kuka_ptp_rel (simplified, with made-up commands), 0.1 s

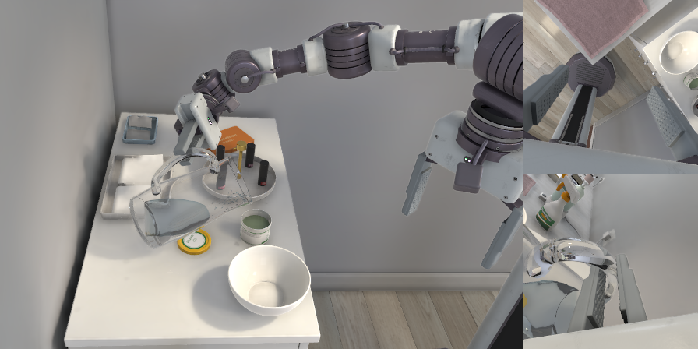R joints 39 67 -47 40 -22 68 -15, 581 -569 217, 79 60 -12, 34 -26 90, 15. L joints 136 -16 -129 76 -45 54 -172, 505 -103 363, 0 0 -100, 0 -100 0, 104. Torso joints 809. Camera 1019 55 771, -58 -55 -60, -74 66 10

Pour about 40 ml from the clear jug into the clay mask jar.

R: PTP_REL {A1 1.05, A2 -0.10, A3 -1.17, A4 -0.62, A5 -0.04, A6 0.36, A7 0.41}
R: GRIP(0.2)
